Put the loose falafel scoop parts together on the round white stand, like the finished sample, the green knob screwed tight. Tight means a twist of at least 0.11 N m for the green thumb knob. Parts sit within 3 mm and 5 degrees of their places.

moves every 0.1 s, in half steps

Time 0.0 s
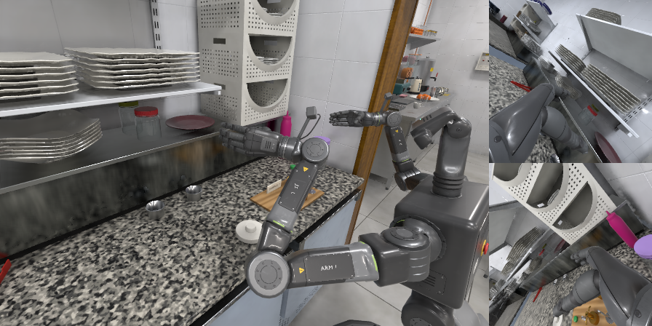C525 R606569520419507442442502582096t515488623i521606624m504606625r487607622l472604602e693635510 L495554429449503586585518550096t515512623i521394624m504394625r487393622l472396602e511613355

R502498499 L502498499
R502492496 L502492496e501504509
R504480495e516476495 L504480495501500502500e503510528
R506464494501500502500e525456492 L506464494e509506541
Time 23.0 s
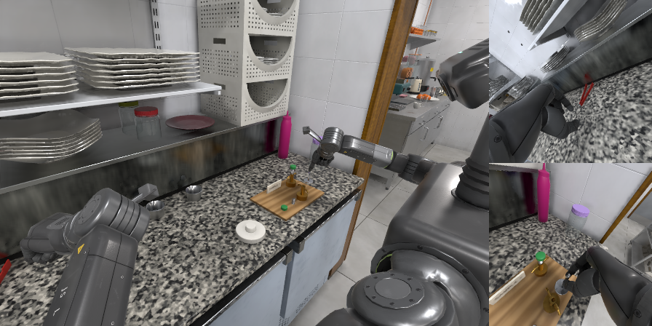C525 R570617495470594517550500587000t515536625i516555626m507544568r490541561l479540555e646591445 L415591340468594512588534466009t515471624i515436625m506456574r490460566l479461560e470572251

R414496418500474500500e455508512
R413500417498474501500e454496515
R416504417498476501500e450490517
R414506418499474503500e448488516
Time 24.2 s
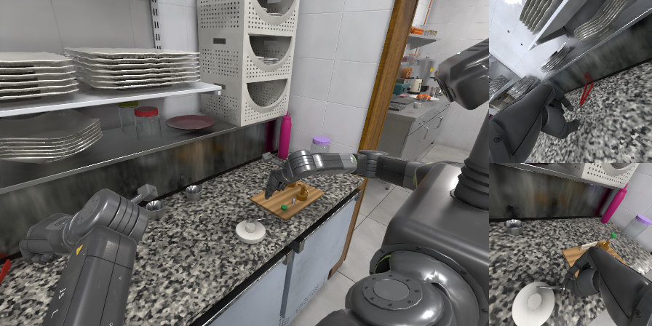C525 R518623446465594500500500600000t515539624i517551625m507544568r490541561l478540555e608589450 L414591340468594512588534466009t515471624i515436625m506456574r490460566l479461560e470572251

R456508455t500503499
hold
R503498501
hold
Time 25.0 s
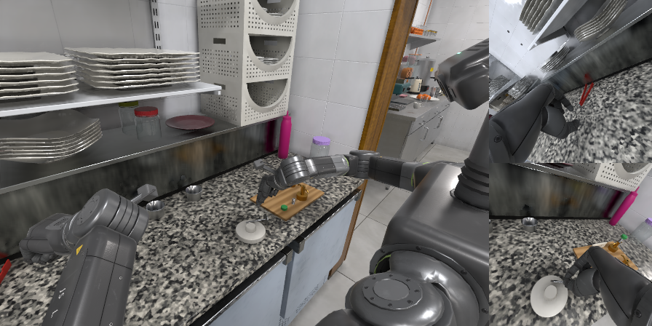C525 R512625440468595499494499600000t515540624i517551625m507544568r490541561l478540555e600588449 L414591340468594512588534466009t515471624i515436625m506456574r490460566l479461560e470572251

R501526515511488447500t500496500i499505500m500500503r500500502l501499502e440438498
R500530513510486441500t500492500i499511500m500500505r500501503l500499504e431444489
R500530513510486438500t500491500i499511500m500500505r500501503l500499504e424450479
R500528513513486439500m500500502r500500502l500500502e419452470
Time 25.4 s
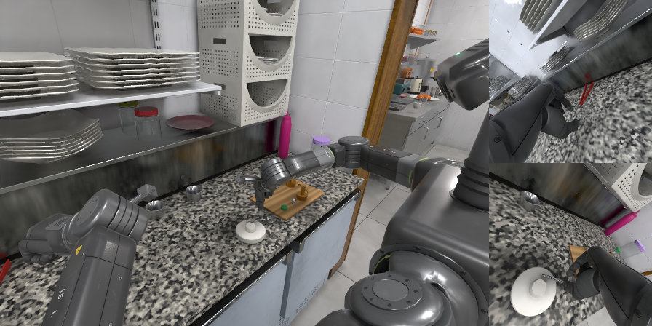C525 R513631443507600505484497599004t515533624i516560625m507544573r490542564l479539558e587576447 L414591340468594512588534467009t515471624i515436625m506456574r490460566l479461560e470572251

R502530512513484439500m500500501l500500501e417462462
R501530511512484437500r500499501
R502534512511486440500
R501538511512486442500r500499501
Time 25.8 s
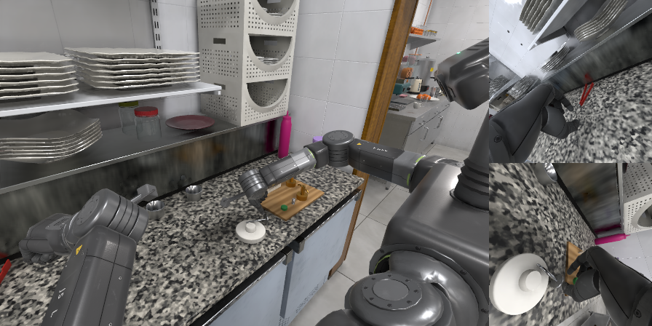C525 R515637446547587516472498596009t515530624i516563625m507544574r490541565l478539559e572572439 L414591340468594512588534467009t515471624i515436625m506456574r490460566l479461560e470572251

R503538510509490457500
R505532509505494475500
R505520506
R504508503501498497500
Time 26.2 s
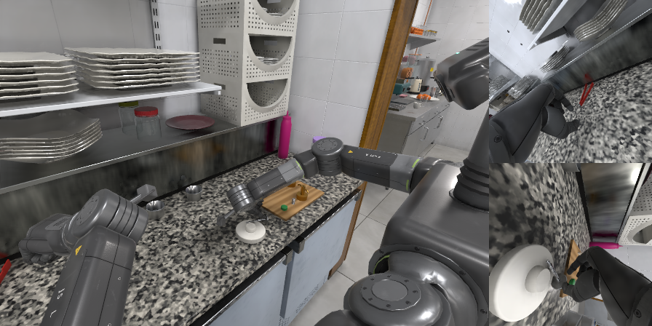C525 R516644448563574522467500595009t515530624i516563625m507544574r490540566l478539559e564576432 L414591340468594512588534466009t515471624i515436625m506456574r490460566l479461560e470572251

hold
R502498499
hold
hold
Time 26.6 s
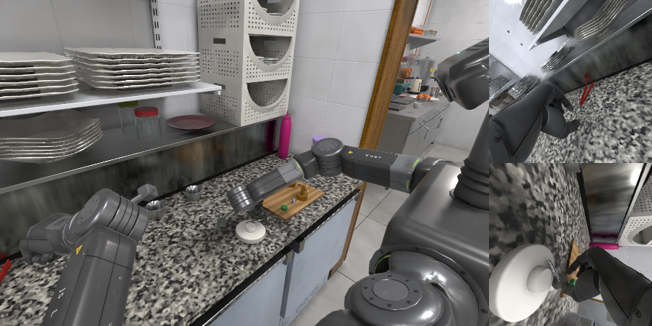C525 R516644448563574522467500594009t515530624i516563625m507544574r490540566l478539559e564576432 L414591340468594512588534466009t515471624i515436625m506456574r490460566l479461560e470572251

hold
R505498502
hold
hold
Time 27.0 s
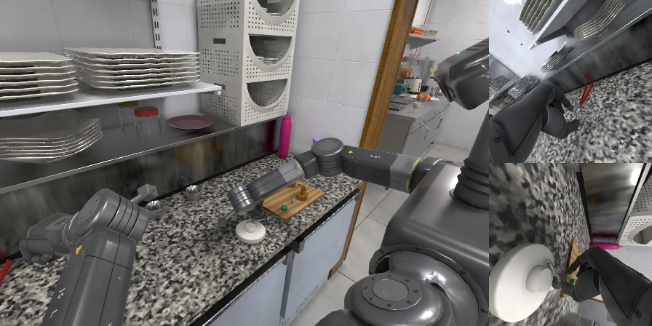C525 R516644448563574522467500594009t515530624i516563625m507544574r490540566l478539559e565576433 L414591340468594512588534466009t515471624i515436625m506456574r490460566l479461560e470572251

hold
R504512498501502502500t500502500i500498500
R505524497t500503500
R505532497t500504499i500496499m500500497r500501498l501500498
R504526500t500499500i500499500m499500500r499500500l501500500
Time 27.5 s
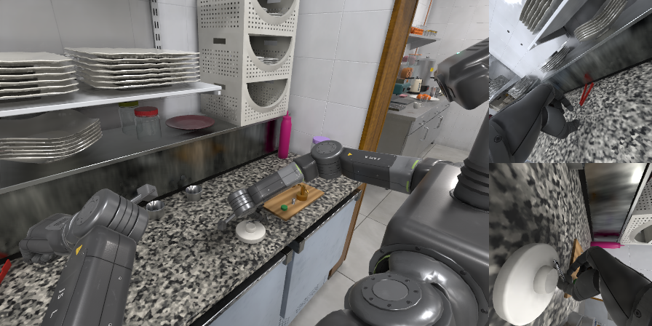C525 R516648448563574522468500595005t515532624i516561625m507544573r490540565l479539559e564579432 L414591340468594512588534466009t515471624i515436625m506456574r490460566l479461560e470572251

R504516500t500502499i500497499m500500499r500500499l500500499
Rt500499501i500502501m500500502r500500501l500500501
Rt500501500i500499500m500500501
Rt500502500i500498500m500500498r500500498l500500499
Rt500500501i500501500m500500501r500500501l500500501
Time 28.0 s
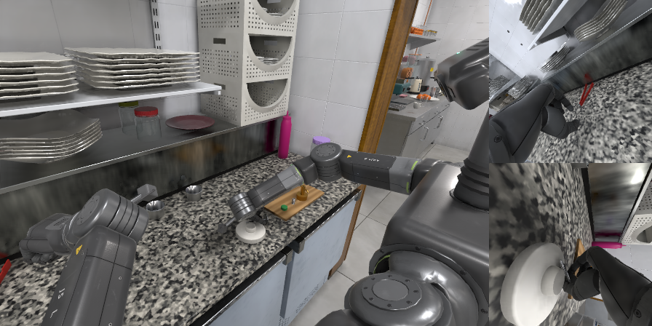C525 R516650448563574522468500595003t515534624i516559625m506544573r490540564l479539558e564580431 L414591340468594512588534466009t515471624i515436625m506456574r490460566l479461560e470572251

R502496499498498501500t500503501i500497501m500500501
R503496496498496501500t500504500
R503496496498494501500t500506500i501495500
R503498496500496500500t500506500i501493499
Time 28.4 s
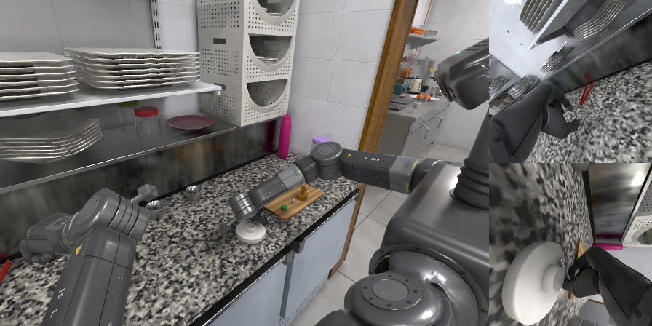C525 R516650448562575523465500594000t515537625i516557626m506544574r490540566l479539560e565579432 L414591340468594512588534466009t515471624i515436625m506456574r490460566l479461560e470572251

Rt500501500i501496499
R502498499t500505497i501492497m500500498r500500498l500500498
Rt500507497i501491497m500500497r500500497l501500497
Rt501509497i501491497m500500497
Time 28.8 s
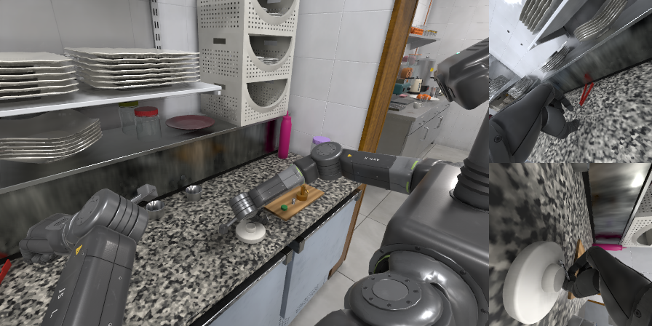C525 R516650447562575523465500594000t515536624i516555626m506544572r490540564l479539558e565579432 L414591340468594512588534466009t515471624i515436625m506456574r490460566l479461560e470572251

Rm500500497r500500497l501501497
Rm500500497r500500497
Rm500500497r500500497l500500498
Rm500500497r500500497l500500498
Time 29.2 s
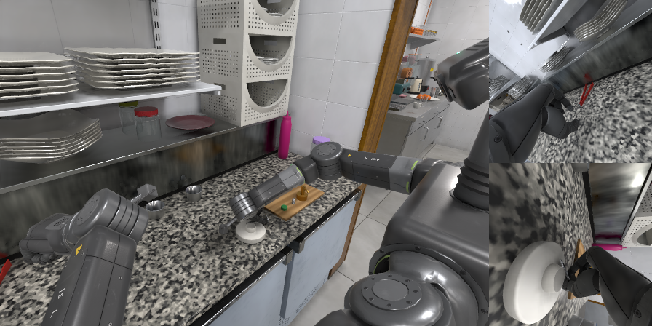C525 R516650447562575523465500594000t515537624i516555626m506544568r490540561l479540555e565579432 L414591340468594512588534466009t515471624i515436625m506456574r490460566l479461560e470572251

hold
R503494501m500500497r500501498l500501498
R503484501
R503472501499500503500
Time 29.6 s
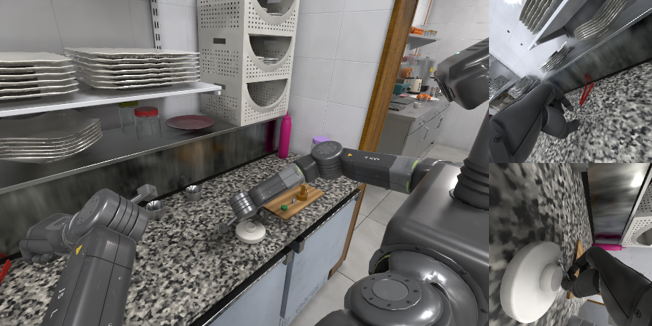C525 R516648448562575523465500594000t515537624i516555626m506544565r490541558l479541553e565579432 L414591340468594512588534466009t515471624i515436625m506456574r490460566l479461560e470572251

R503464501494498510500r499501499l500501499
R504462500490498519500
R504468498484496531500
R502474495481494537500
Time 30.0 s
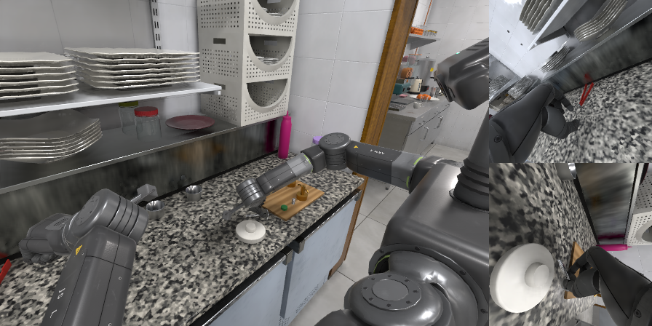C525 R516642447549585518462502593000t515537624i516555626m506544565r490542558l478541552e571573438 L414591340468594512588534466009t515471624i515436625m506456574r490460566l479461560e470572251

R502480495478494541500
R501482493478494541500
R501486493478496541500e573508536
R501488493478494541500
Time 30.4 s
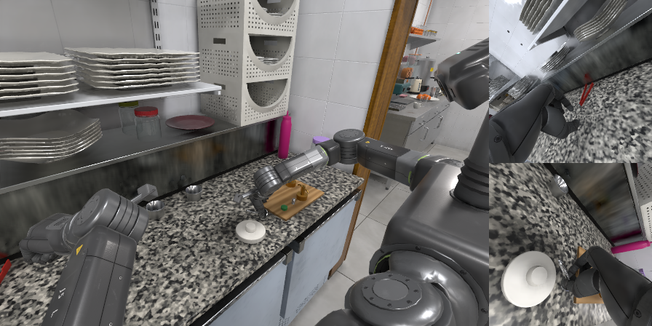C525 R515640445523597506458504591000t515537624i516555626m506544565r490542558l478541552e585572446 L414591340468594512588534466009t515471624i515436625m506456574r490460566l479461560e470572251

R501490493477494542500
R501490493477494542500
R501492493478494541500
R501494493478494541500
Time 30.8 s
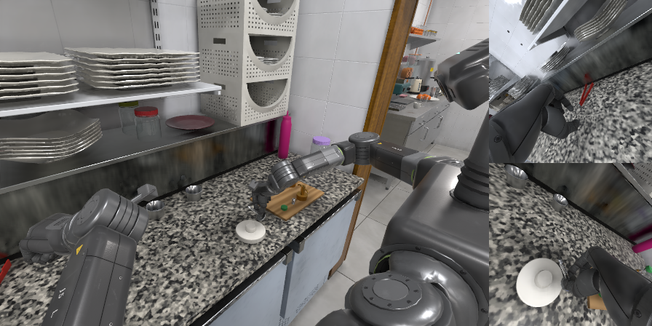C525 R513639443495600492452505588000t515537624i516555626m506544565r490542558l478541552e600575451 L414591340468594512588534466009t515471624i515436625m506456574r490460566l479461560e470572251

R499494494479494542500
R499494494478494543500
R500496491477494542500
R500496491478494541500
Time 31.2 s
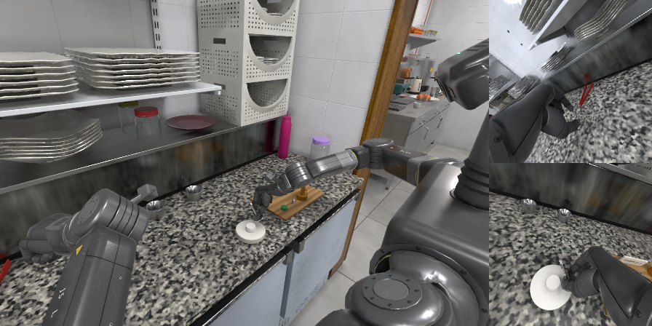C525 R511638441469592476447504585000t515537624i516555626m506544565r490542558l478541552e614580453 L414591340468594512588534466009t515471624i515436625m506456574r490460566l479461560e470572251

R498498492478494541500
R497498490479494542500
R494500489478494541500
R493502486481494537500
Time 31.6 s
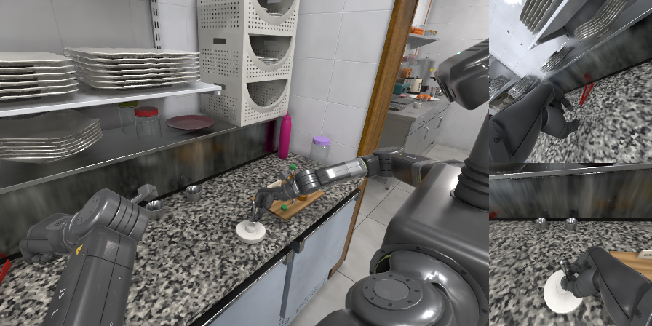C525 R509637438447575462443501582000t515537624i516555626m506544565r490542558l478541552e625587451 L414591340468594512588534466009t515471624i515436625m506456574r490460566l479461560e470572251

R491508487488496524500
R491512487
R493508490
R497502495498502501500
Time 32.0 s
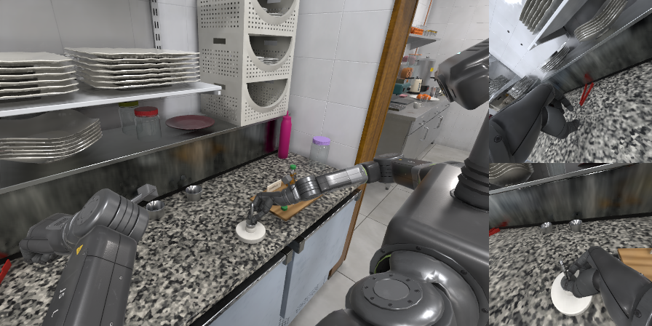C525 R507639436442570458442500581000t515537624i516555626m506544565r490542558l478541552e626592450 L414591340468594512588534466009t515471624i515436625m506456574r490460566l479461560e470572251

hold
hold
R503508501
R501516502
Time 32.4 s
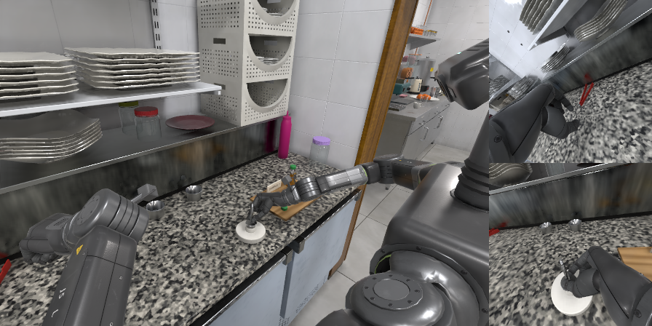C525 R507640436441569459443500582000t515537624i516555626m506544565r490542558l478541552e626593449 L414591340468594512588534466009t515471624i515436625m506456574r490460566l479461560e470572251

R501518502
R501514502
R503508501
Rt502509498i501493498
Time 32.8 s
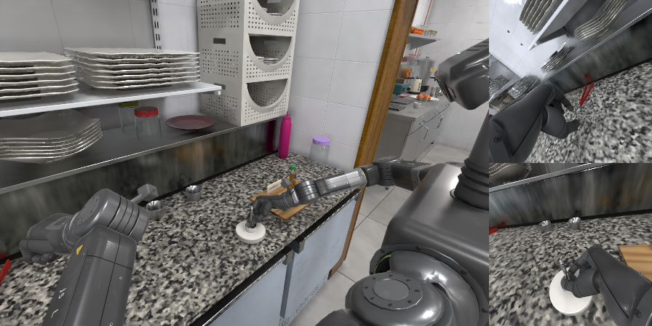C525 R507642436441569459443500582000t515537624i516555626m506544565r490542558l478541552e626595449 L414591340468594512588534466009t515471624i515436625m506456574r490460566l479461560e470572251

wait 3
Rt501504499i501496499
Rt500499500i500499500
Ri500501500
Rt500498500i500501500
Rt500498500i500502500
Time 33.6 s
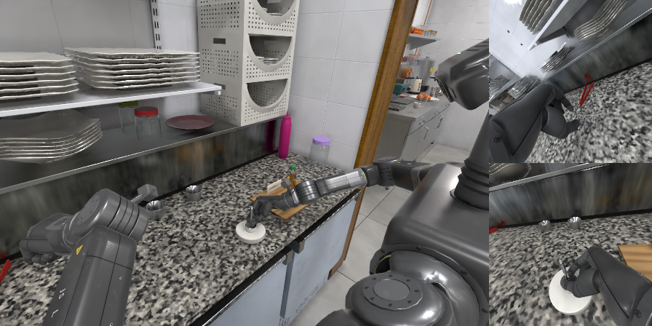C525 R507643436441570459443500582001t516535625i516557626m506544565r490542558l478541552e626595449 L414591340468594512588534466009t515471624i515436625m506456574r490460566l479461560e470572251

Rt500497500i500503500
Rt500493500i499509499m500499503r500500502l500499502
Rt500490499i499511499m500498504r500500504l500500503
Rt499493499m500500507r500499503l500498505
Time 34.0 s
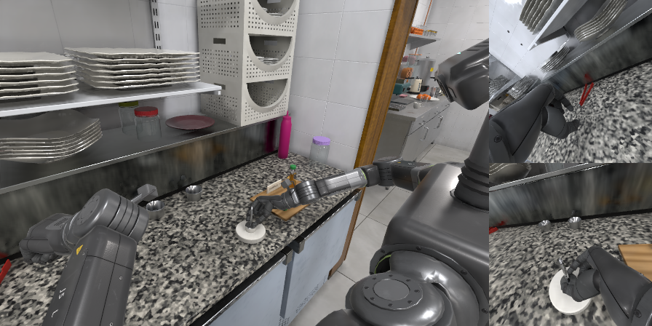C525 R507643436441570459443500582012t516527624i515566625m507542568r490542560l478541554e626595449 L414591340468594512588534466009t515471624i515436625m506456574r490460566l479461560e470572251

Rr500500502l500500503
Rr500500502l500500502
Rm500500502r500500502l501500502
Rm500500502r500500502
Rr500500502
R506492503r500500502l500499501
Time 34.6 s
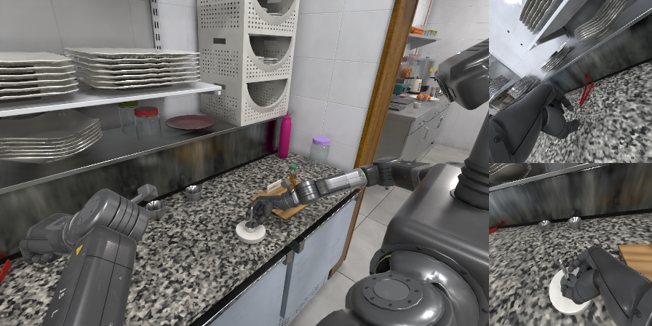C525 R507643436441569459443500582016t515525624i515569625m507543574r490541564l479540558e626595449 L414591340468594512588534466009t515471624i515436625m506456574r490460566l479461560e470572251

R516482510
R529472521501504497500r500499501
R544466533502512495500r500499501l501500501
R554466542500522491500e542468503
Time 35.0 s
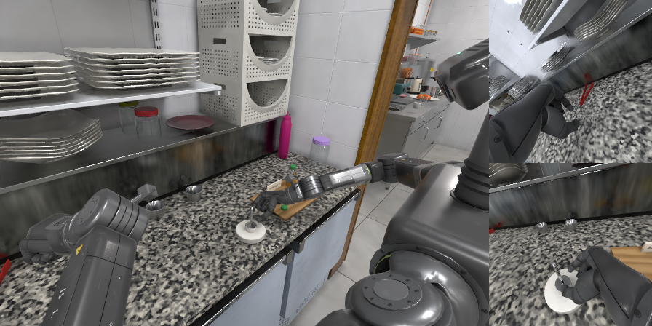C525 R512638440441571461445501584016t515525624i515569625m507543574r490540566l478539559e631591450 L414591340468594512588534466009t515471624i515436625m506456574r490460566l479461560e470572251

R560470550499532489500e541468501
R561474552500536487500
R560480550499536485500 L503498501
R557482549499536485500
